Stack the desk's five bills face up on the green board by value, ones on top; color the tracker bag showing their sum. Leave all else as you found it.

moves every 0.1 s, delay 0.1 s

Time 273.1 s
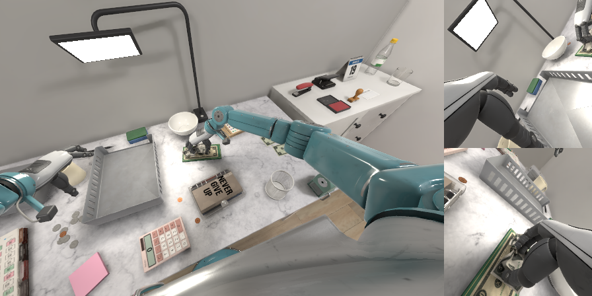C551 R477639357497600506401498487045t515517624i521577625m504577625e558576319 L399599306485595529499529404096t515513623i521394624m504394625e375557203 E480552

hold
R500502500
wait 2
R501501500t500496501i500503501m500503501
Rt500490500i501510500m500510500
Rt500482500i501517500m500518500
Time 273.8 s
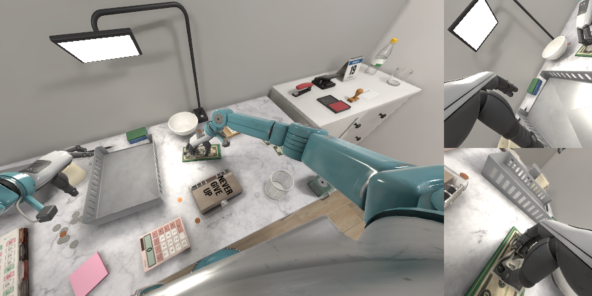C551 R477641357497600507401498488046t515516624i521578625m504577625e558577318 L399599306485594529499529404096t515513623i521394624m504394625e375557203 E480552

R502502500t501476498i500522498m500524499
Rt501475497i500514500m500516500
R502501501t501481496i500506500m500508500
R502500501t500490498i500499501
Rt500505501m500499500
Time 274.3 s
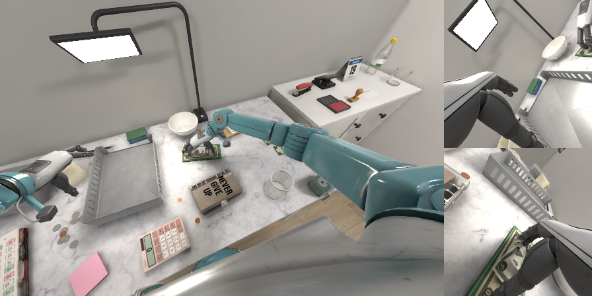C551 R478641357498600507401498487096t516486622i521601625m504602625e558577318 L399599306485595529499529404096t515513623i521394624m504394625e375557203 E480552

R502500500t500510503m500498500
hold
R502500500
Rt499503501i499499500
R501501500
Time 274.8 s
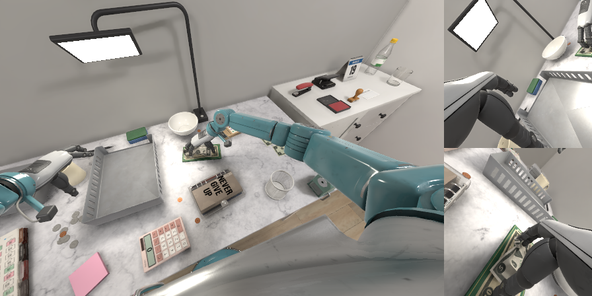C551 R479641357497600507401498488092t516492624i521599626m504600625e559577318 L399599306485594529499529404096t515513623i521394624m504394625e375557203 E480552

hold
Rt500502500
Ri500501500
Rt500502500
Ri501500500
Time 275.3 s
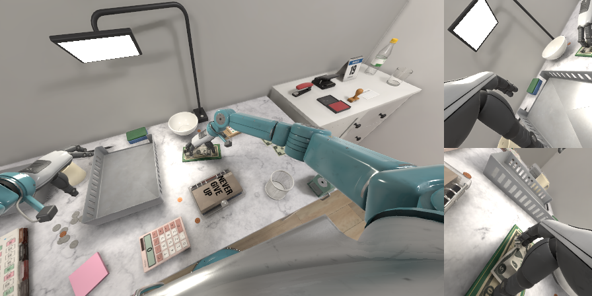C551 R479641357498600507401499488091t515494624i521599626m504600625e559577318 L399599306485594529499529404096t515513623i521394624m504394625e375557203 E480552

hold
hold
hold
R500492500e504494504
R500483500t499502501
R500477501
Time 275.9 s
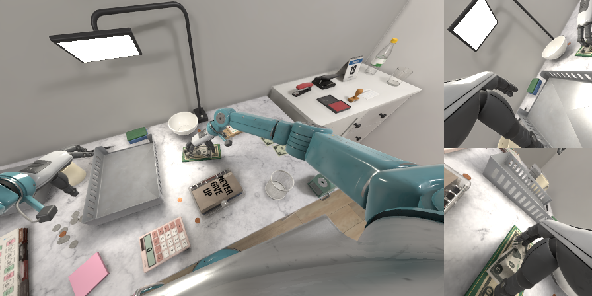C551 R479639357498600507401498487090t515495624i522599626m504600625e560576319 L399599306485595529499529404096t515513623i521394624m504394625e375557203 E480552

R502476501501500501500t500497500i500503500m500502500
R510477504504502503500t501493498i500507499m500506500
R520479508508505506500t501493498m500506500
R529481511511507509500
R533482513513508511500
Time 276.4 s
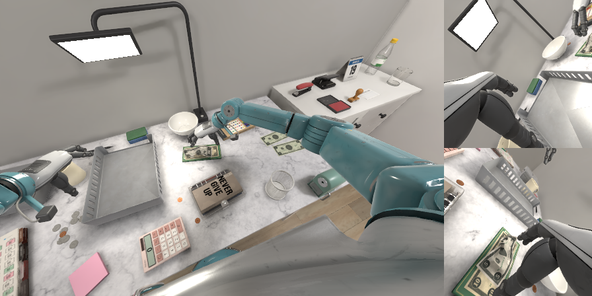C551 R487626361490598518401491493096t515489623i522604625m504606625e575572319 L399599306485594529499529404096t515513623i521394624m504394625e375557203 E480552

R529486511511507509500t500499500
R521490507508505507500
R510495504
hold
hold
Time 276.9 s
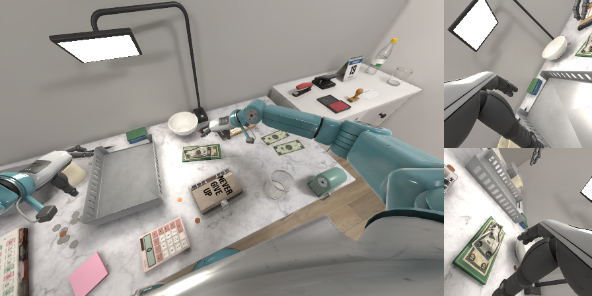C551 R495621365482593531402481499096t515488623i522604625m504606625e588572315 L399599306485594529499529404096t515513623i521394624m504394625e375557203 E480552

R500501500
R501502499
R500507496496498495500
R498514492491495490500
R496520489486492487500
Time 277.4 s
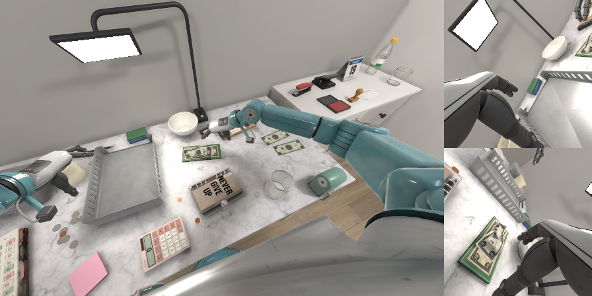C551 R496623363486595526401486498096t515488623i522604625m504606625e587572316 L399599306485594529499529404096t515513623i521394624m504394625e375557203 E480552

R496524488484492486500
R497522490488494489500
R498518494493496493500
R500516497e490501501
R500515499499499499500
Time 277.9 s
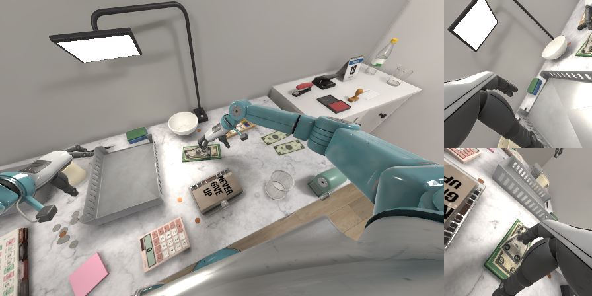C551 R495635358502600506401503488096t515488623i522604625m504606625e574572320 L399599306485594529499529404096t515513623i521394624m504394625e375557203 E480552

R500515500
R500514500
R500508500
hold
hold
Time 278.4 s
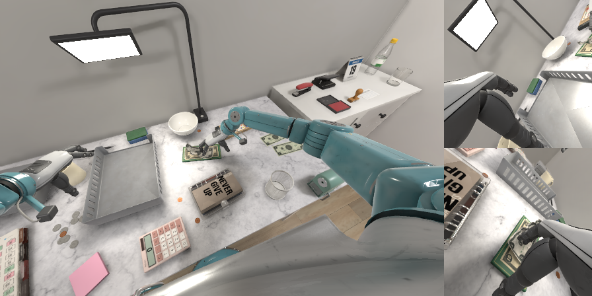C551 R495641358503600506401503487096t515488623i522604625m504606625e571575319 L399599307485595529499529404096t515513623i521394624m504394625e375557203 E480552

hold
R500493500
R500485500
R497480499
R493480497
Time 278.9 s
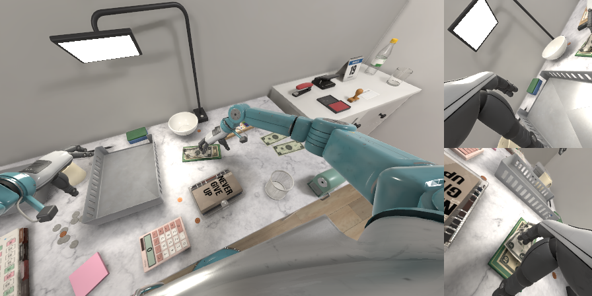C551 R495637358503600506401504487096t515488623i521604625m504606625e572573319 L399599307485594529499529404096t515513623i521394624m504394625e375557203 E480552

R488484496
R487490496
R491495497
R497498499
hold
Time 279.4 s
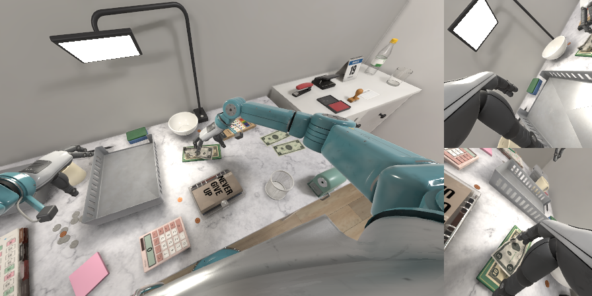C551 R490631356503600506401504487096t515488623i521604625m504606625e571571321 L399599306485595529499529404096t515513623i521394624m504394625e375557203 E480552

hold
R495500500500502500500t500503501i500497501m500497500
R490500501500503501500t500505501i500495500m500495500
R487499501499502502500i500496500m500495500
R487499501499502502500t500505500m500495500
R487499501500503501500t500505500m500495500
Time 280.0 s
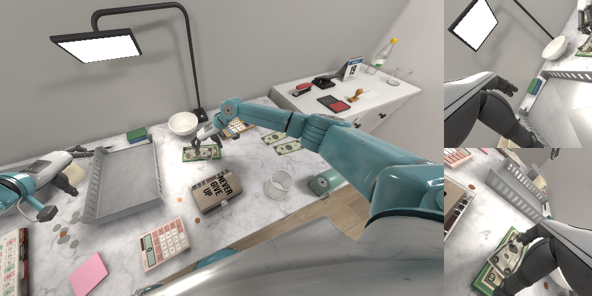C551 R486631356502600505401502490092t516492624i521597627m504602625e568571321 L399599306485594529499529404096t515513623i521394624m504394625e375557203 E480552

R487500501500503501500m500496500
R487500501499503502500i500507498m500499500
R487500501t500502500i500506498m500499500
R488502501500502501500t499500500i500503498
R490505501500502501500
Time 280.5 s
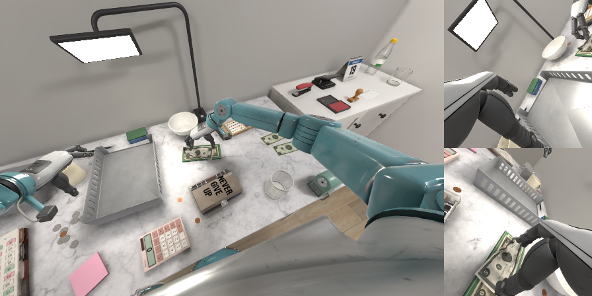C551 R479630356499600504400500495085t516497624i521598627m504597625e563572321 L399599306485594529499529404096t515513623i521394624m504394625e375557203 E480552

R493509500
R496512500
R497512499i500504498
R497512500i500504498
R497511500t500502501i500508498
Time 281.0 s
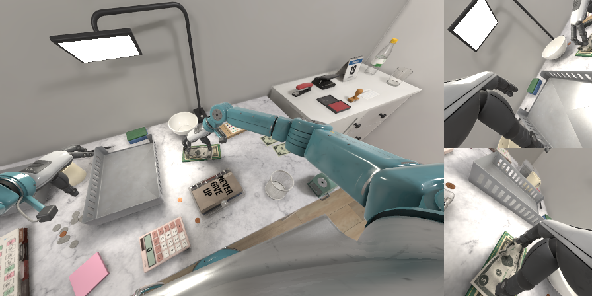C551 R476635357499600503400499496084t515497624i521595627m504597625e559574320 L399599306485595529499529404096t515513623i521394624m504394625e375557203 E480552

R497511499t500503501
R497510499m500499500
R497509500
R498505500
R500502500
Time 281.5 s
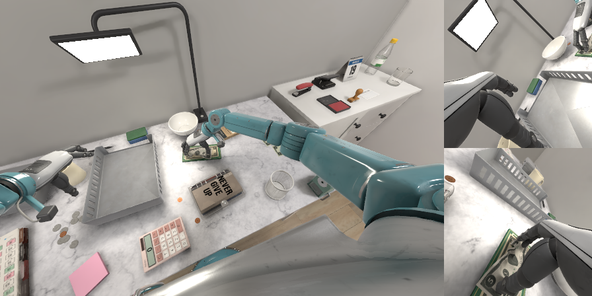C551 R474641356499600504400499496085t515499625i521603625m504596625e555577318 L399599306485594529499529404096t515513623i521394624m504394625e375557203 E480552

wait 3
Rt500497500i500501500m500503501
R502500501t500492499i500502499m500507500
R503500501t500489498i500503499m500510500
Rm500509500
R502500500m500507500e503497502
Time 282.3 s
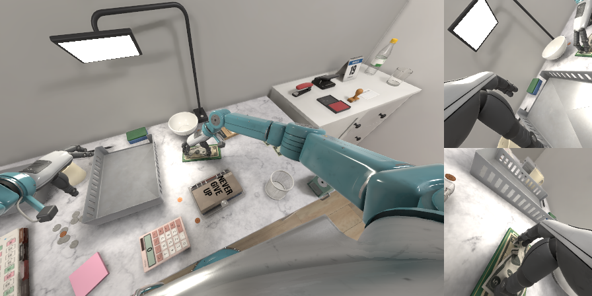C551 R475641357498600504400499496095t515492624i521603625m504602625e556577318 L399599306485595529499529404096t515513623i521394624m504394625e375557203 E480552

R502499500
R501496500
R500490500m500500499
R501482500m500498500
R502477500
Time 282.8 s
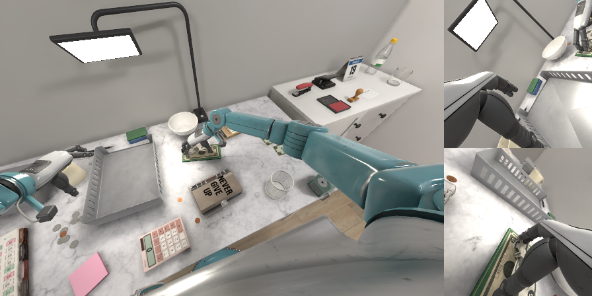C551 R476639357499600504400499496096t515488623i521606624m504608625e558575319 L399599306485595529499529404096t515513623i521394624m504394625e375557203 E480552

R505476501502500501500
R517477502506499503500
R531479502509498505500
R543480503512497507500
R549481503514496507500
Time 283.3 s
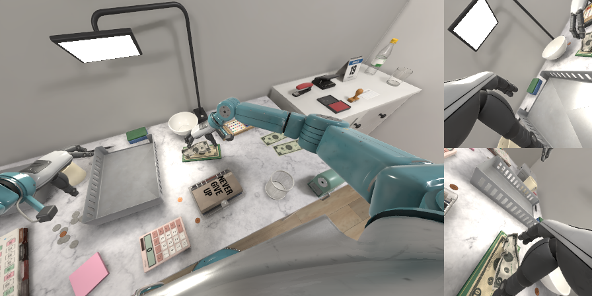C551 R483627358494599512400495495096t515488623i521606624m504606625e571572321 L399599306485594529499529404096t515513623i521394624m504394625e375557203 E480552

R553485501513495505500e558488484
R554490499509496502500
R554495496505496499500
R553499494503496496500
R553501493501497495500
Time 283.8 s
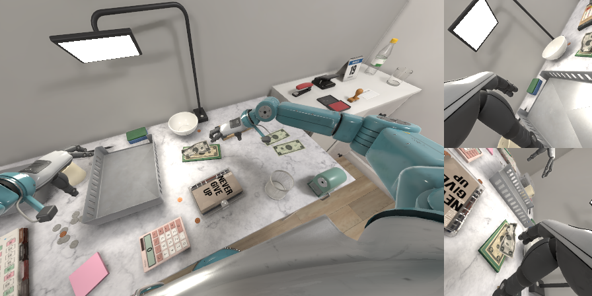C551 R510620358486594530402490486096t515488623i521606624m504606625e599566312 L399599306485594529499529404096t515513623i521394624m504394625e375557203 E480552

R553502492500497494500
R554502492500497494500
R554502492500497494500
R554503492500497494500
R553503492500497494500
